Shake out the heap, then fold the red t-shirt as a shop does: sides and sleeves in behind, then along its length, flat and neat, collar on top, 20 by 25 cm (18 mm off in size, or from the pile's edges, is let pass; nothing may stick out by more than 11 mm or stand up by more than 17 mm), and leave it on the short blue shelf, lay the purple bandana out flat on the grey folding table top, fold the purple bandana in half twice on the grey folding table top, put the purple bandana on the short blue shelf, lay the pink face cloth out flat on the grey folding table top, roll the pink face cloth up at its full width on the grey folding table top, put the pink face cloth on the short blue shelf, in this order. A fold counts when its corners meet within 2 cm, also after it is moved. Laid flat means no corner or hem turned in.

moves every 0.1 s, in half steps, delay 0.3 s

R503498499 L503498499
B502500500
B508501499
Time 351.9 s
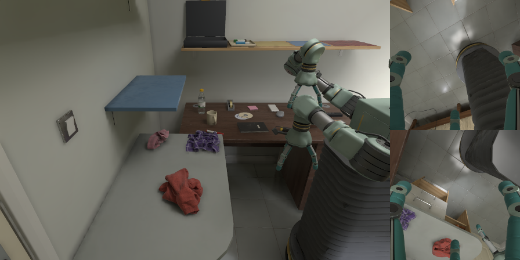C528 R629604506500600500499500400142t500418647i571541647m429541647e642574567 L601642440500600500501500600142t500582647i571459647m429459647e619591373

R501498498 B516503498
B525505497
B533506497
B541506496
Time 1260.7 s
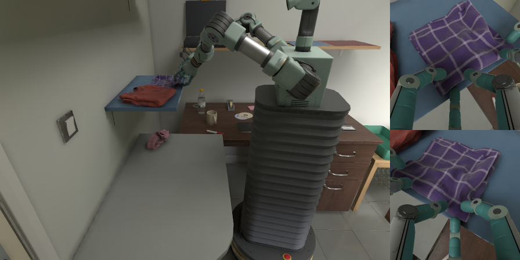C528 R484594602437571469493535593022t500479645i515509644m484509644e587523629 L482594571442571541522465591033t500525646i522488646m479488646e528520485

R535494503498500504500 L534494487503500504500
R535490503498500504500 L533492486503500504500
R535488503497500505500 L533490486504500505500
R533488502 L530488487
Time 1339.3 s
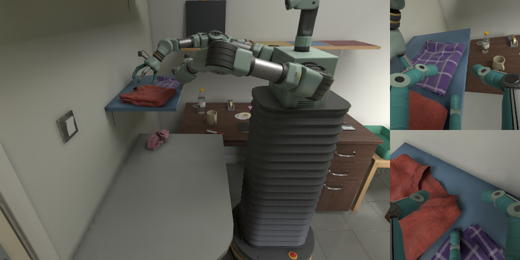C528 R427590559438572468492535593092t500446647i547527647m452528647e534544594 L484585552479540589591476532062t500539647i533480646m466480647e524538439

R496500507
R496500507
R499500506m497503499
R500500504
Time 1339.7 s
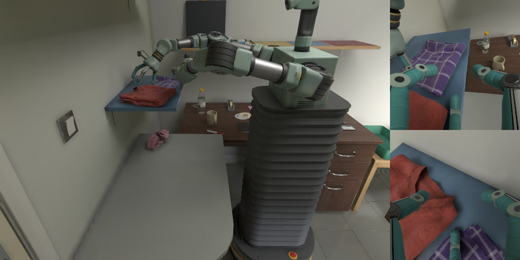C528 R426591561438572468492535593092t500446647i547527647m453527647e533546593 L484585552479540589591476532062t500539647i533480646m466480647e524538439

hold
hold
hold
hold
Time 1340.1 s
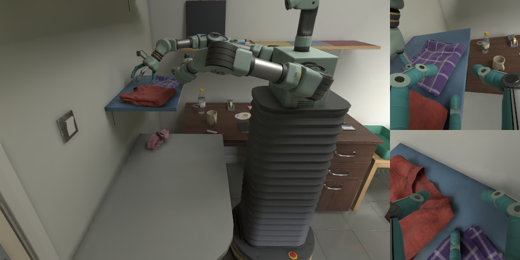C528 R425591562438572468492535593092t500446647i547527647m453528647e532546592 L483585552479540589591476532062t500539647i533480646m466480647e524538439

Rm497502500
hold
Rm498502500 Le496516500
Le495520497
Le494526494
Rm498502501 L503496499
Le493526496
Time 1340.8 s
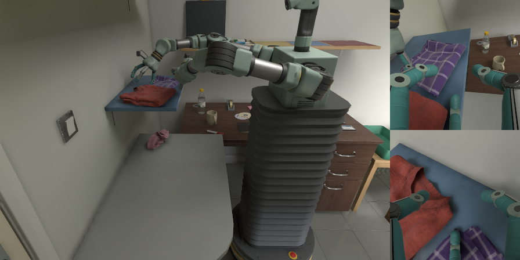C528 R425591562438572468492535593092t500446647i547527647m453528646e532547592 L484585552479540589592476532062t500539647i533480646m466480647e524538439

Le492532493
Rm498501500
Le491540491
Le491544491
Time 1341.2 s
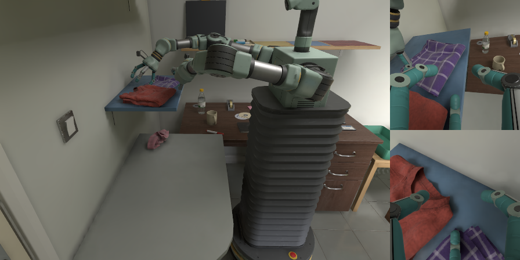C528 R425591562438572468492535593092t500446647i547527647m453527647e532547592 L484585552479540589591476532062t500539647i533480646m466480647e524540438

Le491552488
L504498497500500500500e490560490
Le491566488
Lt500502500i501500500m499499500e489572494
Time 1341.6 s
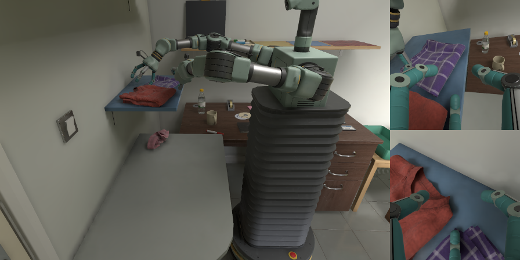C528 R425591562438572468492535593091t500446647i547527647m453527647e532547592 L483585552479541589591476532062t500539647i533480646m466480647e523544436

L502496501500494500500t500505500i504498500m496498500e494546499
L501492503499488497500e497506510
L500488504498480495500
L501488507495476493500m499499500
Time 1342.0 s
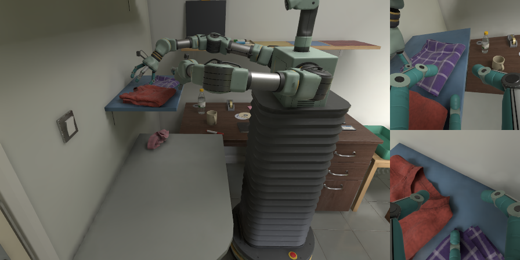C528 R425591562438572468492535593091t500446647i547527647m453527647e532547592 L483585552480541589591475532063t500540647i534480646m465480647e522553434

L500486509494470490500
L497486510494466490500
L495484509495462488500
L492484507496460491500
